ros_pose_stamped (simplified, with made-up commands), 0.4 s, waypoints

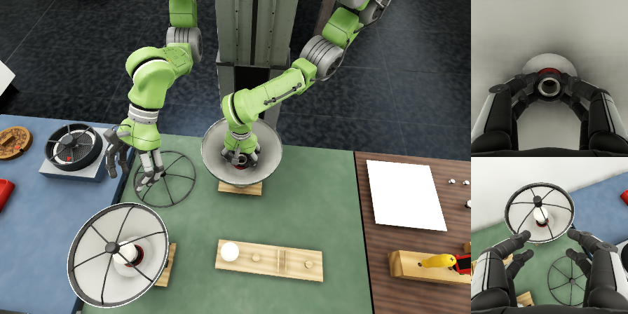R 479 -245 340, 62 -25 -74, -38 -93 0, 57, tips 18 -37 146, 18 36 147, -18 36 147, -18 -36 147. L 302 -1 160, 0 1 -100, -12 -99 -1, 32, tips 19 24 146, 18 -25 146, -18 -25 146, -18 25 146. Base. Camera 697 40 890, -48 -7 -88, -12 99 -2
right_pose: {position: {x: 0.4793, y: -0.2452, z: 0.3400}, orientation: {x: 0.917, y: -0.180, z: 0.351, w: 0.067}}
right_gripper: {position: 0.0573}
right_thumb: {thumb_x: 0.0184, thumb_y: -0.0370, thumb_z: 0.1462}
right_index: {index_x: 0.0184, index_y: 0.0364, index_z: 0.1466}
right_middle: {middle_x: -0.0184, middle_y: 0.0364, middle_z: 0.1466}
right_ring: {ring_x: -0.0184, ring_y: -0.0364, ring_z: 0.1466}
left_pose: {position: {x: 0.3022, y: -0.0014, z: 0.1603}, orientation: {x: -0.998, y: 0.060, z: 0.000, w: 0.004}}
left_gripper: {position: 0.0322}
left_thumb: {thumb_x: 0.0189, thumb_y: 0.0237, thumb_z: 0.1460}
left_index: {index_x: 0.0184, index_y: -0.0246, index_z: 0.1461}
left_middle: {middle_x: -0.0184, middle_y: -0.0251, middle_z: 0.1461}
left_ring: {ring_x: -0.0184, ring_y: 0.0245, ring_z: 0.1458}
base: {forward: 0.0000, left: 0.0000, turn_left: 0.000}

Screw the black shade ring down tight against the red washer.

right_pose: {position: {x: 0.4784, y: -0.2453, z: 0.3405}, orientation: {x: 0.916, y: -0.180, z: 0.351, w: 0.067}}
right_gripper: {position: 0.0580}
right_thumb: {thumb_x: 0.0184, thumb_y: -0.0378, thumb_z: 0.1464}
right_index: {index_x: 0.0184, index_y: 0.0367, index_z: 0.1467}
right_middle: {middle_x: -0.0184, middle_y: 0.0367, middle_z: 0.1467}
right_ring: {ring_x: -0.0184, ring_y: -0.0367, ring_z: 0.1467}
left_pose: {position: {x: 0.3022, y: -0.0014, z: 0.1603}, orientation: {x: -0.907, y: 0.422, z: 0.000, w: 0.003}}
left_gripper: {position: 0.0185}
left_thumb: {thumb_x: 0.0180, thumb_y: 0.0050, thumb_z: 0.1391}
left_index: {index_x: 0.0184, index_y: 0.0023, index_z: 0.1352}
left_middle: {middle_x: -0.0184, middle_y: 0.0014, middle_z: 0.1362}
left_ring: {ring_x: -0.0184, ring_y: -0.0021, ring_z: 0.1350}
base: {forward: -0.0006, left: 0.0004, turn_left: 0.000}
